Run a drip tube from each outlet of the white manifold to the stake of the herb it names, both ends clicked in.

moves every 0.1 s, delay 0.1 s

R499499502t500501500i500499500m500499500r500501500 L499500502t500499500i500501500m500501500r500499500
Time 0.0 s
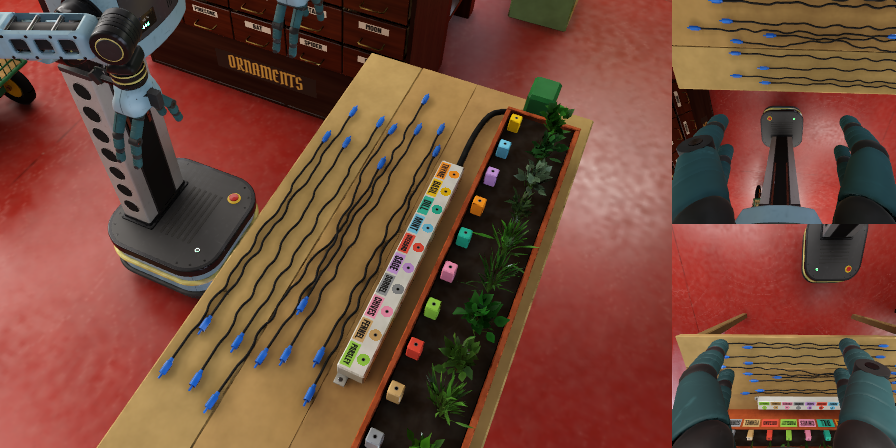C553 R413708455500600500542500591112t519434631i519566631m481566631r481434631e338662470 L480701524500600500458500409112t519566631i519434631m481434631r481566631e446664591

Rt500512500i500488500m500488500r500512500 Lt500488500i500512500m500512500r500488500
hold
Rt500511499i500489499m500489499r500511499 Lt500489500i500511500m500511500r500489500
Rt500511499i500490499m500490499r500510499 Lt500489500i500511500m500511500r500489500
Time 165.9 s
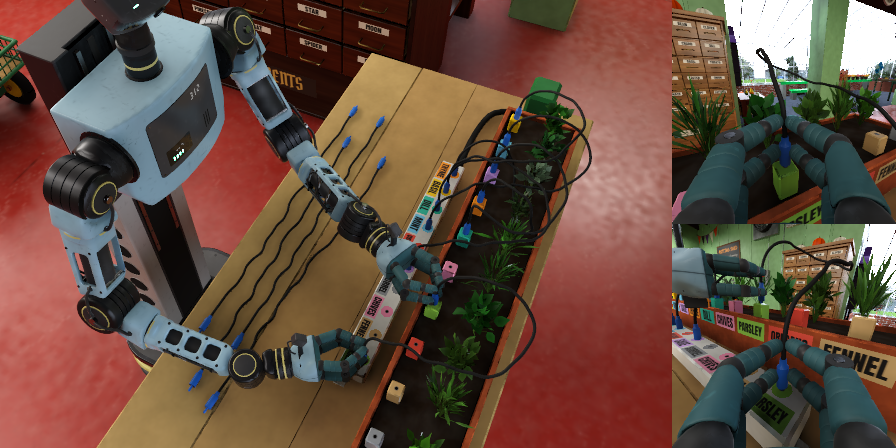C553 R511780380599496515515491401001t518492632i519509632m481510631r481487630e387770401 L546757401565496424424502435001t518509631i519491632m481490631r481513631e471764508

R502512499i500461471 L502512500t501472483m500537474r500463475
R502514499 L503514500i500539470m500537473
R503515499t501529482 L503515499
R503516499 L503516498
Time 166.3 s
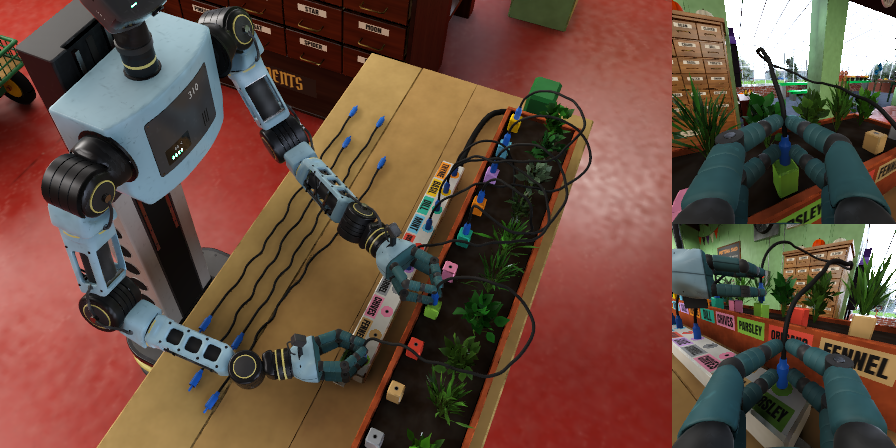C553 R511780380599496515515491402001t518492632i519509632m481510631r481487630e389770402 L546757401565495424424502435001t518509631i519492632m481490631r481513631e469764506

R503513499501500502500
L503512499
hold
hold
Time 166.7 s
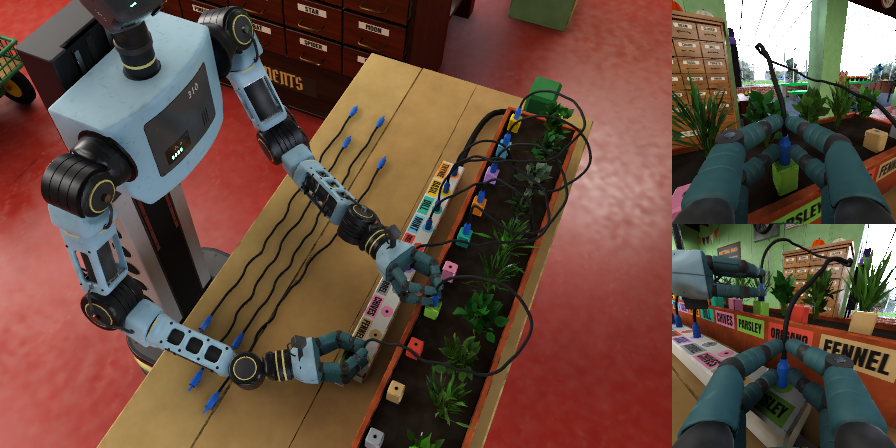C553 R511781380599495515515491401001t518492632i519509632m481510631r481487630e389770402 L546758401565495424424502435001t518509631i519491632m481490631r481512631e468764505

R503511499 L503511499
R502506499t501527483i500463473m500464475r500534478 L503506500t500474484i500538473m500535476r500465477
R501501499t501526484i500464474m500466476r500533479 L502501501t500475485i500536474m500534477r500467479
R500498499t501525485i500465476m500467478r500532481 L502498501i500535475m500533478
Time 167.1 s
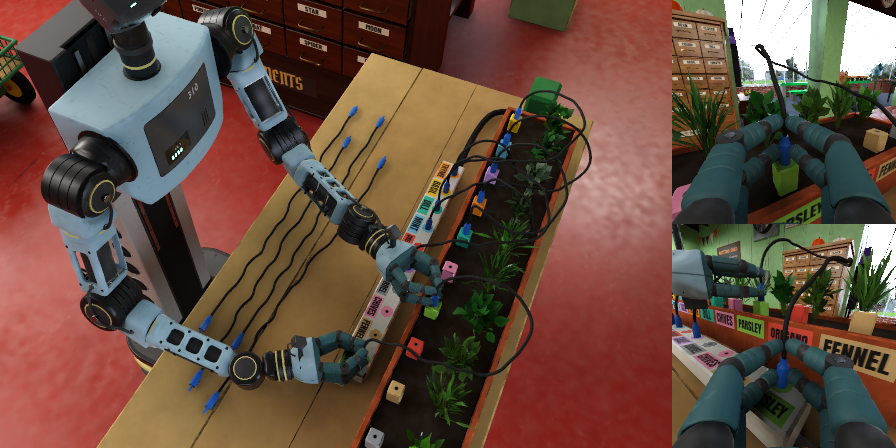C553 R511781380599496515515492401001t518492632i519509632m481510631r481487630e389770402 L546758401565495424424502435001t518509631i519492632m481490631r481513631e468764505

R500496500i500466477r500531481 L501497501t501476486i500535476m500532479r500468480
Rt501525486m500468480r500531482 Li500534477m500532480r500469481
R499497500t501524486i500466478 L500497502m500531480
R499497500i500467478m500469480r500530482 Lt500477487i500534478
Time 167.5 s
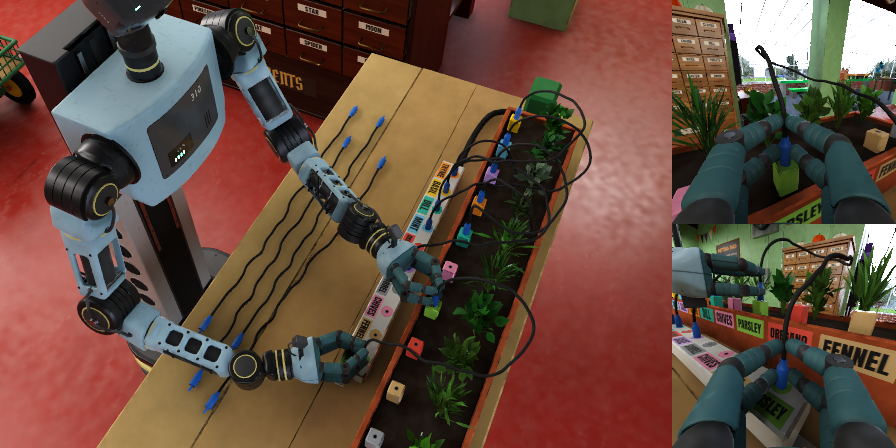C553 R511781379599498515515492401001t518492632i519509632m481510631r481487631e387770401 L546758401565497424424501435001t518509631i519491632m481490631r481513631e471764508

Li500533478r500469482
Lm500531481
Ri500467479r500530483
Rt501521488i500470482m500472483r500527485 Lt501480488i500530481m500527483r500472484
Rt501509494i500485491m500486492r500515493 Lt501492494i500515491m500514492r500485492
Rt500494498i500503498m500503499r500500499 Lt500506499i500496498m500497499r500500499
Rt500489499i500511499m500510500r500495500 Lt500510500i500489500m500490500r500506500
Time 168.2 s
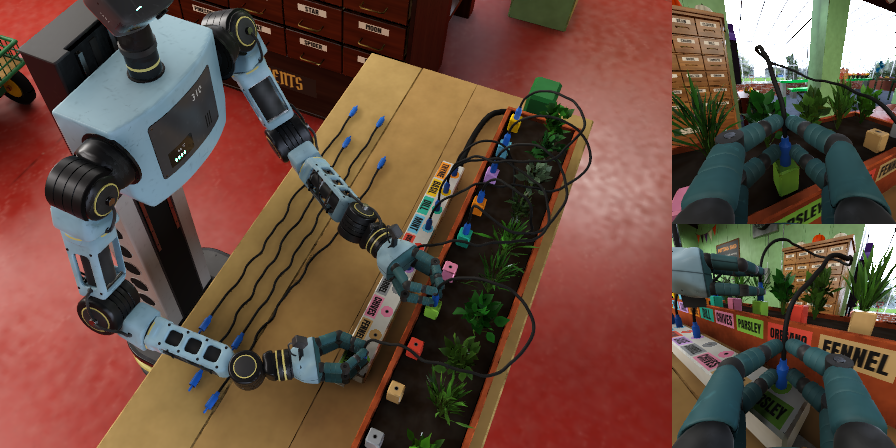C553 R511781379599498515515492401001t518491632i519509631m481510631r481486631e387770401 L546758401565497424424501435001t518509631i519492631m481490631r481514631e471764509

Rt500488501i500513501m500511501r500495501 Lt500511501i500487501m500489501r500506501
Rt500493501i500510501m500509501r500495501 Lt500507501r500506501
Ri500504500m500503500r500498500 Lt500502500i500496500m500497500r500502500
hold
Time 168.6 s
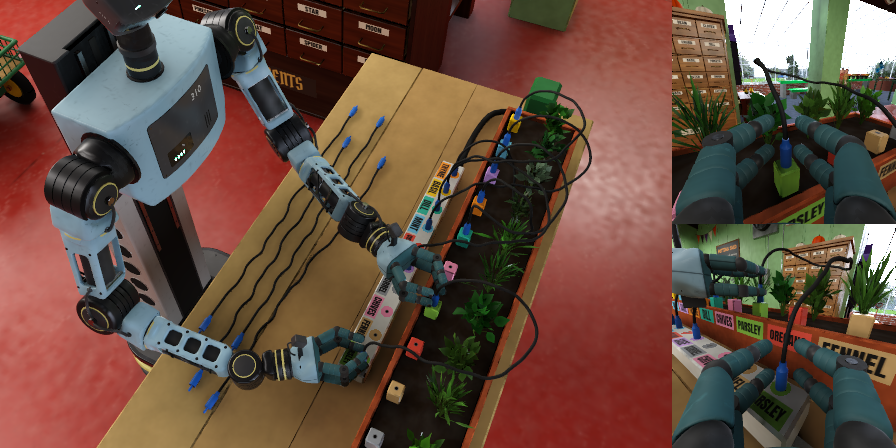C553 R511780379599497515515492401023t518480631i519519631m481519631r481481631e387770401 L546757401565497424424501435022t518520631i519481631m481481631r481519631e471764509

Rt500501500i500499500 Lm500501500
hold
hold
hold
